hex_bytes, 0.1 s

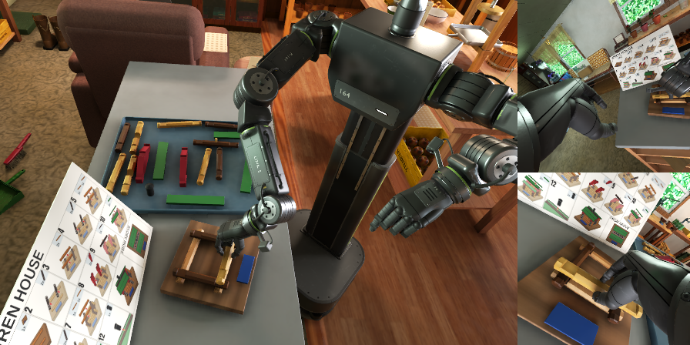R 6 784 451, -3 99 -17, -98 1 20, 8, tips 12 26 104, 13 54 105, 5 38 54, -8 35 49, -18 34 45. L 277 486 357, -29 96 -1, 83 25 49, 18, tips 13 -18 104, 13 -61 105, 5 -37 62, -8 -34 56, -18 -33 50. Base. Camera 861, 8 72 69, 99 -11 0

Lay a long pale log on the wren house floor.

800800800800800800FFF8008008008008008008008008008008008008008008008037FB802800800800C77800800800800800800800800800800800800800800800800800800
